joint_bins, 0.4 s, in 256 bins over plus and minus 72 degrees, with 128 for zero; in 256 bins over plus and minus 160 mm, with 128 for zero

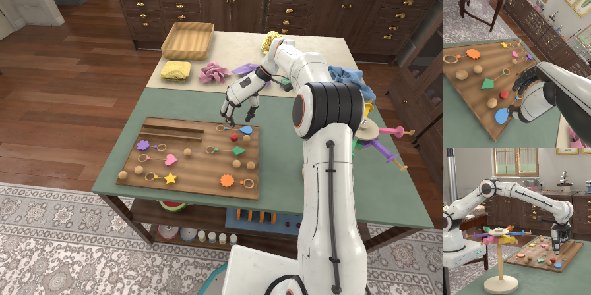R joints -13 49 61 5 100 -146, 654 260 877, 0 0 -100, -49 87 0, 44, tips 21 34 176, 34 99 178, 9 99 178, -14 57 94, -31 56 85. Torso joints 449. Base. Camera 16 176 1513, 60 15 -79, 25 -97 0

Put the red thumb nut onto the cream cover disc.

127 129 128 128 128 127 83 128 128 128 128 128 128 128 128 128 128 128 128 128 128 128 128 128 128 128
